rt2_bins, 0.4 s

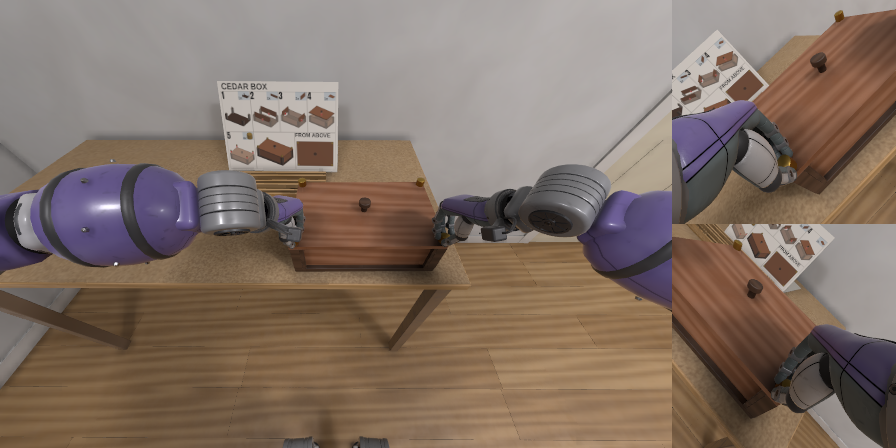R 460 -235 134, -1 0 -100, 95 31 0, 7, tips 17 37 124, 21 56 124, 3 63 126, -12 56 122. L 461 92 132, 0 0 -100, -97 25 0, 12, tips 15 -33 124, 21 -60 125, 4 -60 126, -12 -55 122. Base. Head 0 49. Camera 160 0 521, 66 0 -75, 0 -100 0

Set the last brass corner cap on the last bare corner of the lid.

0 129 127 126 128 128 128 255 127 127 128 128 128 128 128 127 128 128 128 128 128 128 125 128 128 128 254 128 128 128 128 128 128 128 128 128 128 128 128 128 128 128 128 128
